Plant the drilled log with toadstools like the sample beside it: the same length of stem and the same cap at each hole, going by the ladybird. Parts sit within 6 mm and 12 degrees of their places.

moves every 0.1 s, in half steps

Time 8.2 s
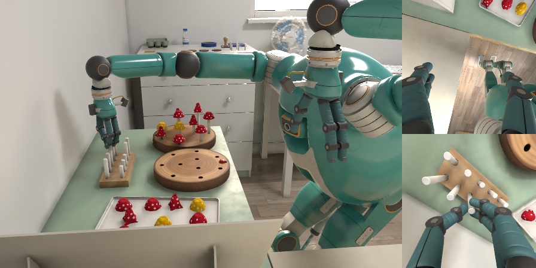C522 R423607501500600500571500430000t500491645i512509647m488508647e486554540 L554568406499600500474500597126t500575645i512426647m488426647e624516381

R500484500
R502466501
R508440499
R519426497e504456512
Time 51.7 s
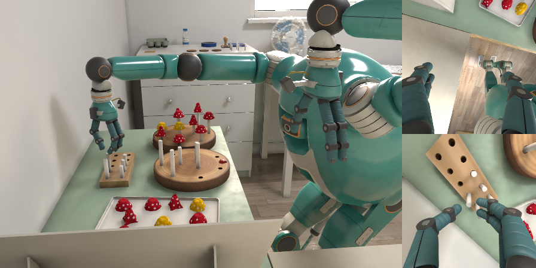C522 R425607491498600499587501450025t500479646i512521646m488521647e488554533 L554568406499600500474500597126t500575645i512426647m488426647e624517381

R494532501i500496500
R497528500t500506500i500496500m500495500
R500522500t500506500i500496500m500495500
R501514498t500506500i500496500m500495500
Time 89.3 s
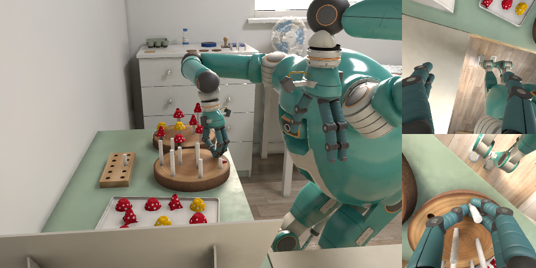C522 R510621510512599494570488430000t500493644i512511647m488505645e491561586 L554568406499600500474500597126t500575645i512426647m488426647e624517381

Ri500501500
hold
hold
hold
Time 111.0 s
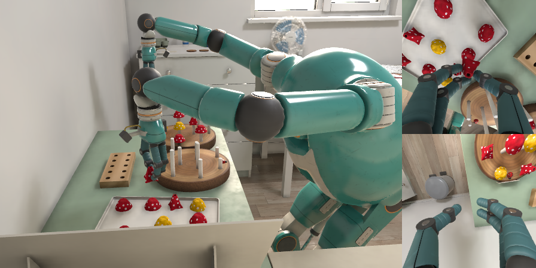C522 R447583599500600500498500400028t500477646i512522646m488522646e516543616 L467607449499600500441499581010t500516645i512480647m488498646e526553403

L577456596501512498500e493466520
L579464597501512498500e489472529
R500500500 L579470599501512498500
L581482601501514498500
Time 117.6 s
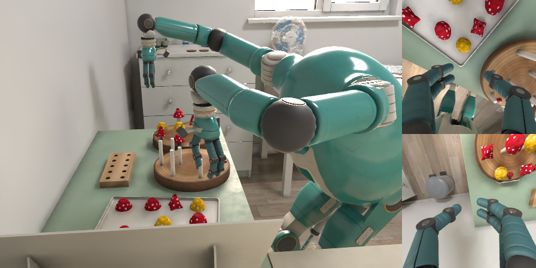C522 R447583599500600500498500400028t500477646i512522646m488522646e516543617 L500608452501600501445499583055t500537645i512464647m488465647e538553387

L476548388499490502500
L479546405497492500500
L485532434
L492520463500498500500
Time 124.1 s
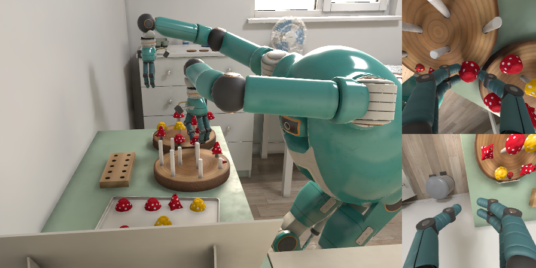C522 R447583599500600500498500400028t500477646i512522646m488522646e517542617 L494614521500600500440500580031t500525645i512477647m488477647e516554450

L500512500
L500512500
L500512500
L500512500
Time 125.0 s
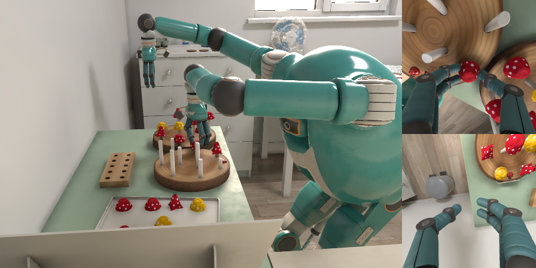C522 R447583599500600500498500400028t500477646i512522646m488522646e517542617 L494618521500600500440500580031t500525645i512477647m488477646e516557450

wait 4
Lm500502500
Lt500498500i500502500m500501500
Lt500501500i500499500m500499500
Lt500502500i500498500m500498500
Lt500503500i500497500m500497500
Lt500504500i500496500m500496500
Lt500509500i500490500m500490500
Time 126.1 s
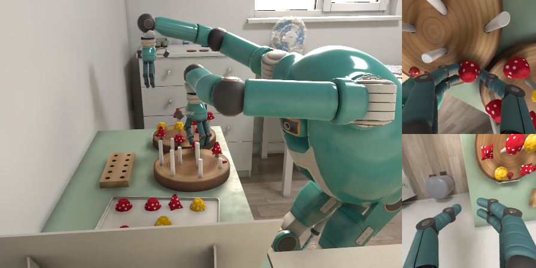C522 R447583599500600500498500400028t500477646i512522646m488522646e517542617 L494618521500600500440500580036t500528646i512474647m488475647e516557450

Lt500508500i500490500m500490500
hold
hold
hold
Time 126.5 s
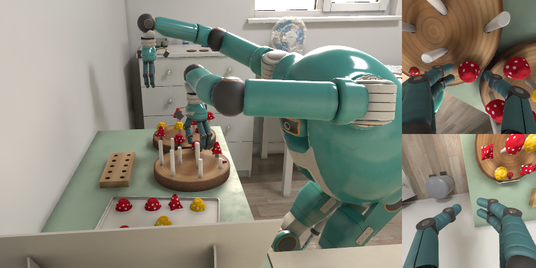C522 R447583599500600500498500400028t500477646i512522646m488522646e517542617 L494618521500600500440500580054t500536646i512465647m488465647e516557450

L500488500
L500470500
L500438500
L500408500
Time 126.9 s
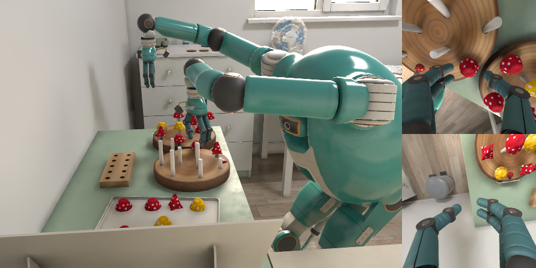C522 R447583599500600500498500400028t500477646i512522646m488522646e517542617 L494611521500600500440500580055t500536646i512464647m488465647e516553450

L501396496
L498404489
L493432458
L485460421
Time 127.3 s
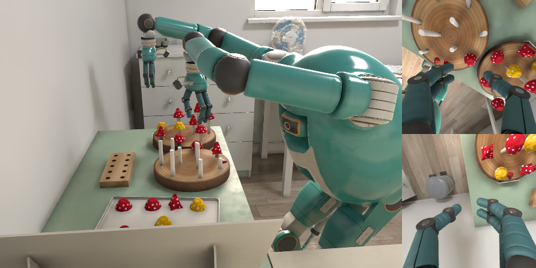C522 R447583599500600500498500400028t500477646i512522646m488522646e517542617 L493592517499600500440500580055t500536646i512464647m488465647e518543447

L478486389
L473502374
L471516370
L473524371500500497500
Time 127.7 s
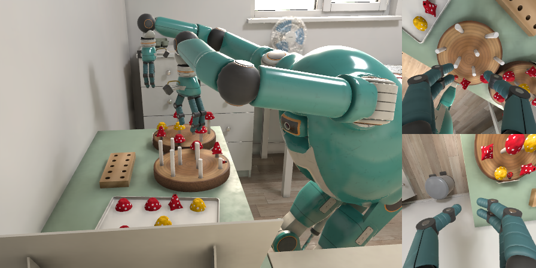C522 R447583599500600500498500400028t500477646i512522646m488522646e517542617 L488591492499600500439499580055t500536646i512464647m488465647e519544425

L474530370
L473532371
L473538374
L474544377500500500500
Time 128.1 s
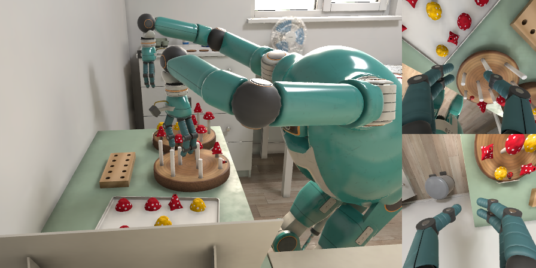C522 R447583599500600500498500400028t500477646i512522646m488522646e517542617 L482598464500600500440500580055t500536646i512464647m488465647e526549405

L474550377
L474554380
L476558388
L478558399
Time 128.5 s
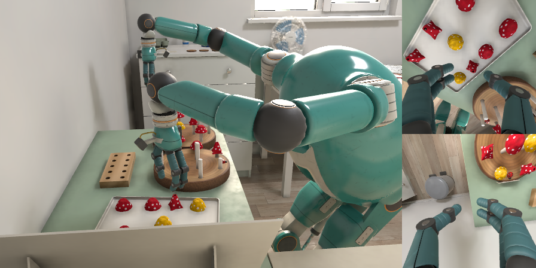C522 R447583599500600500498500400028t500477646i512522646m488522646e517542617 L476610438500600500440500580055t500536646i512464647m488465647e534556391

L482548424
L490536452
L494520477
hold
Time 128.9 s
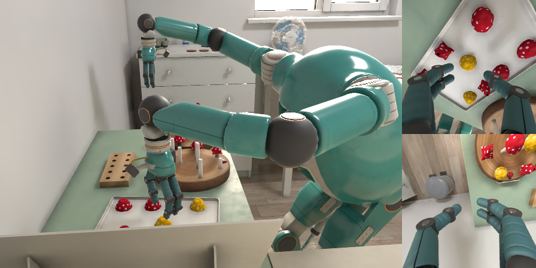C522 R447583599500600500498500400028t500477646i512522646m488522646e517542617 L474618426500600500440500580055t500536646i512464647m488465647e537559387

hold
hold
hold
L500518500t500495500i500506500m500505500
L501536498503498500500
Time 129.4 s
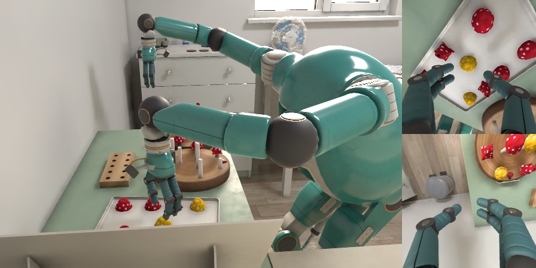C522 R447583599500600500498500400028t500477646i512522646m488522646e517542617 L474619426500600499440500580053t500535646i512465647m488465647e537560387

L501544498t500495500m500505500
L498540499500500500500t500495500i500506500m500505500
L499532502t500495500i500506500m500505500
L499520502t500494500i500506500m500505500
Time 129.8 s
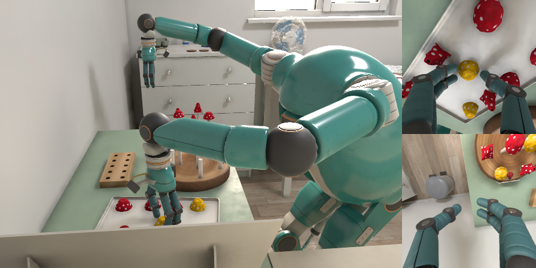C522 R447583599500600500498500400028t500477646i512522646m488522646e517542617 L474628426500600500439500579040t500529646i512472647m488472647e537564387

Lt500494500i500506500m500505500
Lt500494500i500506500m500505500
L500502500t500499500i500502500m500505500
Lt500498499i500503499m500501500
Lt500495498i500505498m500503499
Lt500494498m500502499
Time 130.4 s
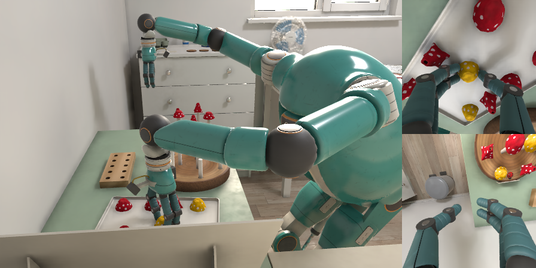C522 R447583599500600500498500400028t500477646i512522646m488522646e517542617 L474629426500600500439500579031t500525646i512476647m488476647e537565387

Lm500503499
hold
L500498500
L502486501
L505468506
L520446531e501468498
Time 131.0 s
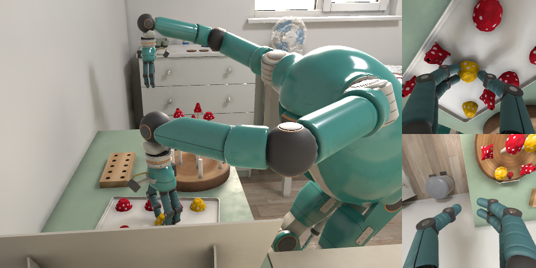C522 R447583599500600500498500400028t500477646i512522646m488522646e517542617 L474626427500600500439500579031t500524646i512476647m488476647e538563387

L539434559e500462500
L555434582e495462507
L563442595e487472515
L567448603
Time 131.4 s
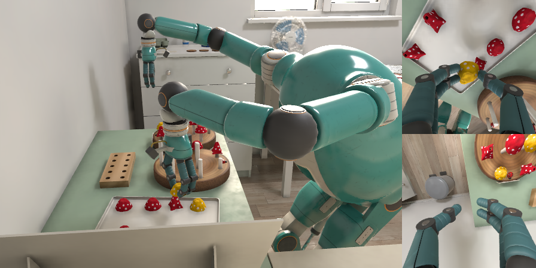C522 R447583599500600500498500400028t500477646i512522646m488522646e517542617 L485612443500600500439499579031t500524645i512476647m488476647e536556388

L569460604
L570466610500500500500
L571478611
L571490611
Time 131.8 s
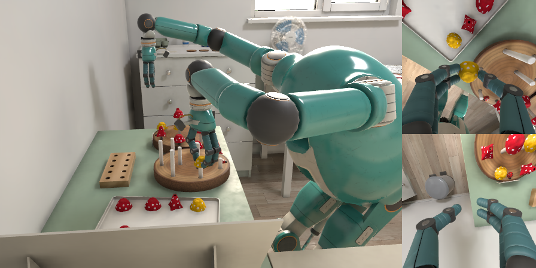C522 R447583599500600500498500400028t500477646i512522646m488522646e516542617 L500605466500600500439499579031t500524645i512476647m488476647e530552397

L571504608
L567520600498500499500
L557530589
L540532565
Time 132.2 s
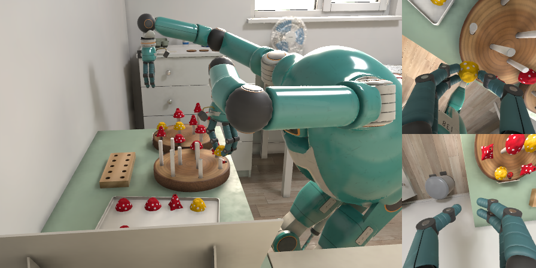C522 R447583599500600500498500400028t500477646i512522646m488522646e516542617 L514608488500600500439500579031t500524645i512476647m488476647e521553414

L524526536
L510514514
L502504504
hold
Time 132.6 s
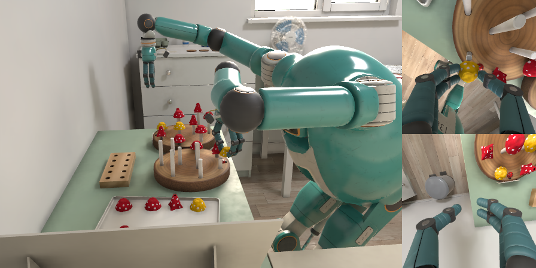C522 R447583599500600500498500400028t500477646i512522646m488522646e516542617 L518611493500600500439500579031t500524645i512476647m488476647e520555418

hold
L497500498
L493500495
L492500494
L492500494
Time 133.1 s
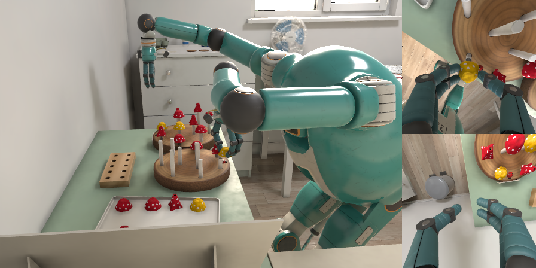C522 R447583599500600500498500400028t500477646i512522646m488522646e516542617 L516611492500600500439500579031t500524645i512476647m488476647e520555417

L490500493
L490500493
L493502493
L493502493
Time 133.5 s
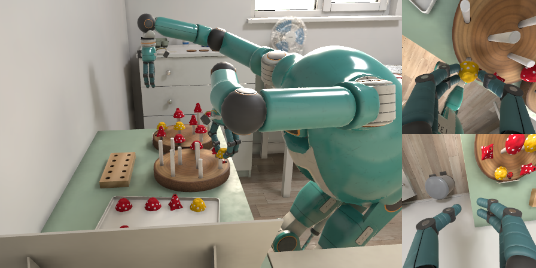C522 R447583599500600500498500400028t500477646i512522646m488522646e516542617 L515611491500600500439500579031t500524645i512476647m488476647e520556416

L490502493
L490502493
L492504494
L495508497
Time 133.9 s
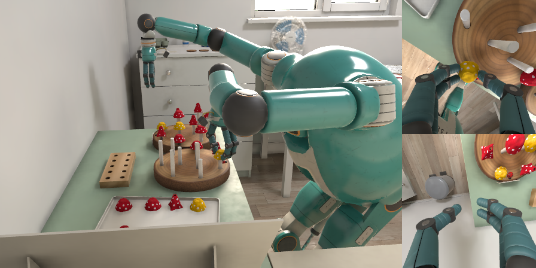C522 R447583599500600500498500400028t500477646i512522646m488522646e516542617 L513612489500600500439500579031t500524645i512476647m488476647e521556415

L497510498
L498512499
L500512500
L502512501
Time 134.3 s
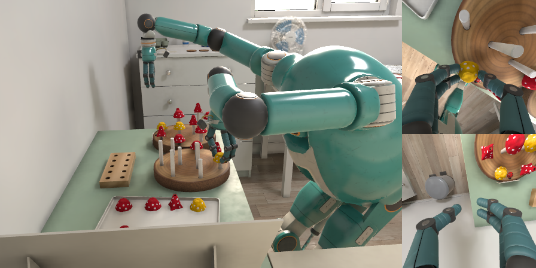C522 R447583599500600500498500400028t500477646i512522646m488522646e516542617 L512614489500600500439500579031t500524645i512476647m488476647e521557414

L500512500e500500500
L500512500
L500510500
L500512500
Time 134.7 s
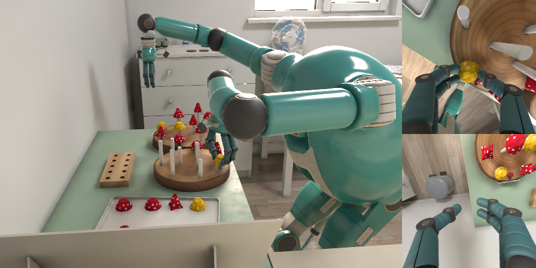C522 R447583599500600500498500400028t500477646i512522646m488522646e516542617 L512617489500600500439500579031t500524645i512476647m488476647e521558414

L500512500
L500508500
L500500500
hold
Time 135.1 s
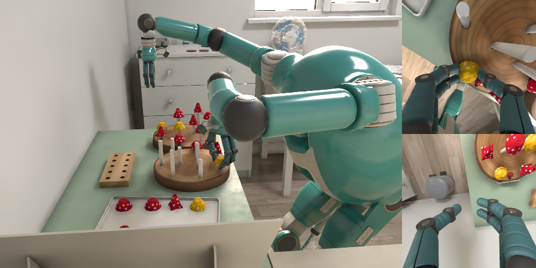C522 R447583599500600500498500400028t500477646i512522646m488522646e516542617 L512618489500600500439500579031t500524645i512476647m488476647e521559414

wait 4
Lt500497499i500502500
Lt500499500i500501500m500501500
Lt500501500i500499500m500499500
Lt500502500i500498500m500497500
Lt500503500i500496500m500496500
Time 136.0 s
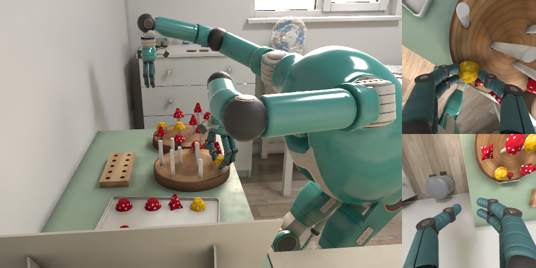C522 R447583599500600500498500400028t500477646i512522646m488522646e516542617 L512618489500600500439500579034t500526646i512475647m488475647e521559414

Lt500505500i500495500m500495500
Lt500510500i500490500m500491500
Li500492500
hold
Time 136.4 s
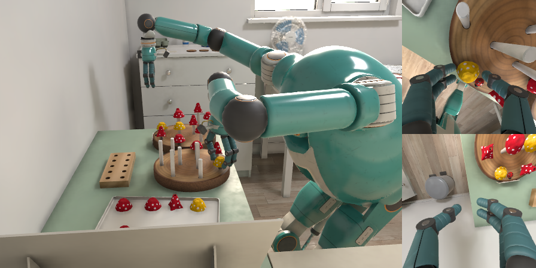C522 R447583599500600500498500400028t500477646i512522646m488522646e516542617 L512618489500600500439500579050t500534646i512467647m488467647e521559414

hold
L500496500
L500480500
L499460494
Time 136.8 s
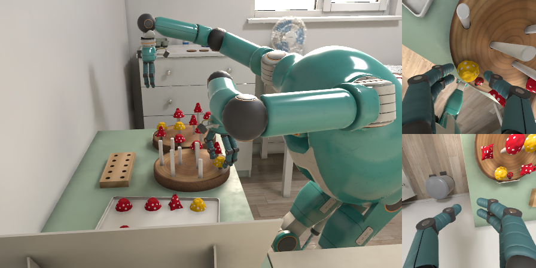C522 R447583599500600500498500400028t500477646i512522646m488522646e516542617 L512616489500600500439500579054t500536645i512465647m488465647e521558414

L493434478500498500500
L483422454500494500500
L467442421502486501500
L457478394500480500500
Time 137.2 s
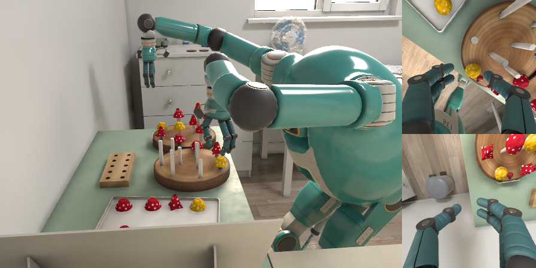C522 R447583599500600500498500400028t500477646i512522646m488522646e516542617 L508603479500600501435499576054t500536645i512465647m488465647e525550406

L452514381500476500500
L454542385500476500500
L457560394500480500500
L464566412500486500500
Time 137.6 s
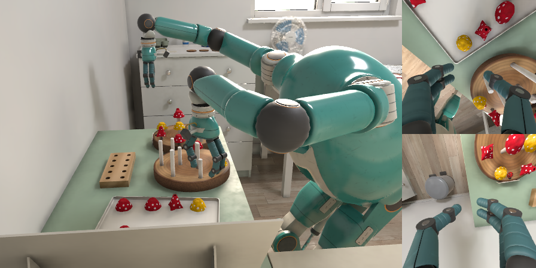C522 R447583599500600500498500400028t500477646i512522646m488522646e516542617 L498610455500600501424499564054t500536645i512465647m488465647e535555389

L476554440500492500500
L487534466499496502500
L494516488499498502500
hold
